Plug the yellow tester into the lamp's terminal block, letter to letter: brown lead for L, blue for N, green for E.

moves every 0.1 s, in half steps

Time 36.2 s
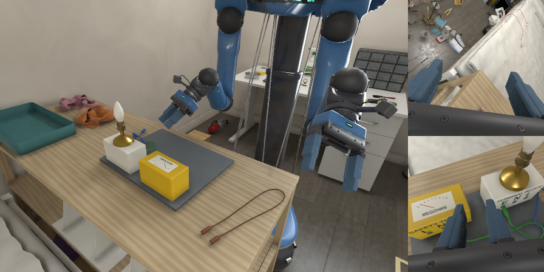C529 R465597443432561459440486579030e526608529 L562576342465562429410456506094e602598435

R500472500e503462508 L500472502e503466508
R500486500e501476506 L500484500e503478506
L500496500
hold
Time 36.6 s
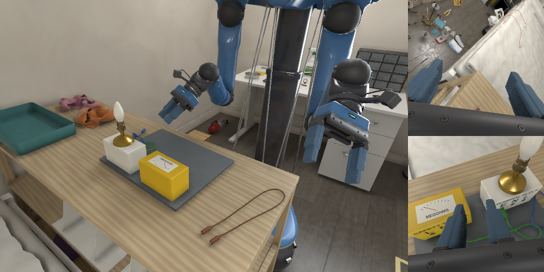C529 R465594443432561459440486579030e526603530 L562572342465562429410456506094e602593436

hold
hold
R498498504500502500500
R487506515500510500500
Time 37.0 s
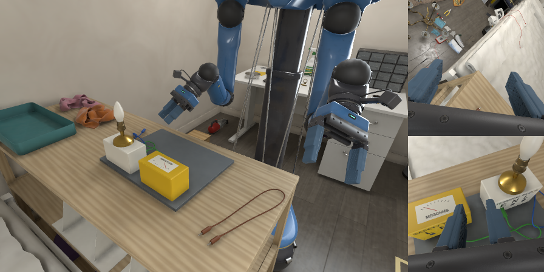C529 R465594443431561460441486579030e526603530 L562572342465562429410456506094e602593436

R475514528498520500500
R466522539496528498500
R460526546496534498500
R457530550496536500500
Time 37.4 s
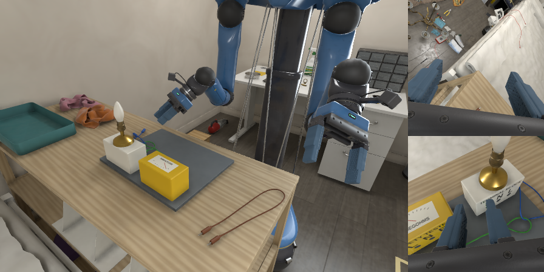C529 R458599451425561473458488590030e526603532 L562572342465562429410456506094e602593436

R459530550496536500500
R459528552498538498500
R461528551498538498500
R463528551496536500500
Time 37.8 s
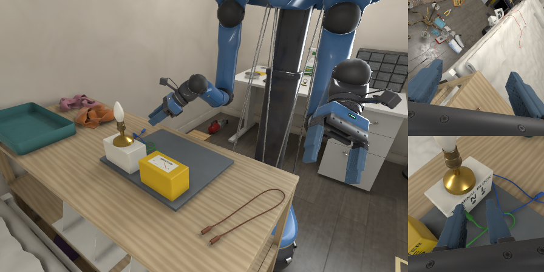C529 R448605463421561494485491598030e526603532 L562572342465562429410456506094e602593436

R463528551496536500500
R463530551498538500500
R465528549498538500500
R465528549498536500500
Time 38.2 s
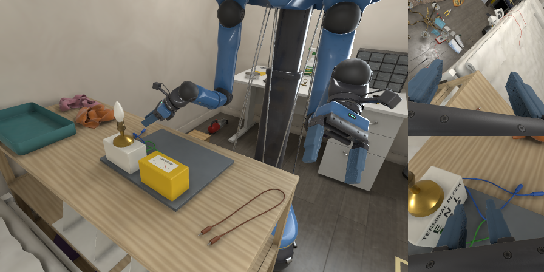C529 R440612474423562515514494599030e524603530 L562572342465562429410456506094e602593436

R467530549498536502500
R467530549496536502500
R467528549496536500500
R469528549498538500500
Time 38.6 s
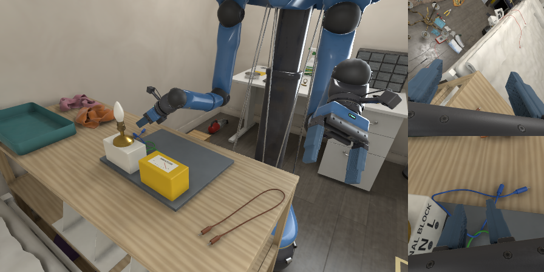C529 R432619485429562534541496591030e520602527 L562572342465562429410456506094e602593436

R470528547498538500500
R471528548498536502500
R471528548498536502500
R472528546496536500500
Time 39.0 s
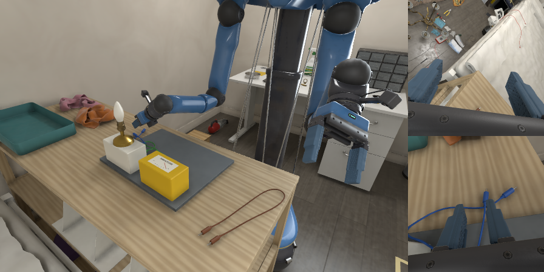C529 R425626496441562552565498576030e514601523 L562572342465562429410456506094e602593436

R474528544496534500500
R478522538498530502500
R483514529500522502500
R493508515500510500500
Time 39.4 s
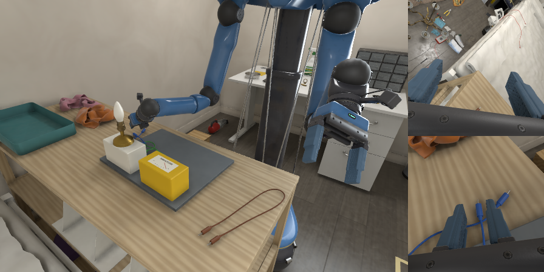C529 R420631504454563563581500559030e507599520 L562572342465562429410456506094e602593436

hold
hold
R500498500500500500500
R500502500498500500491
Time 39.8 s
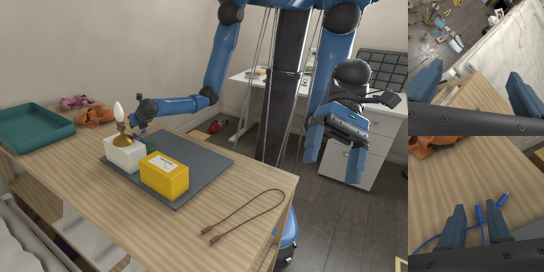C529 R420631505455563563581500558030e507599520 L562572342465562429410456506094e602593436

R495520506494498495500
R491540513491496493500
R489552515491494493500
R489554515491494493500
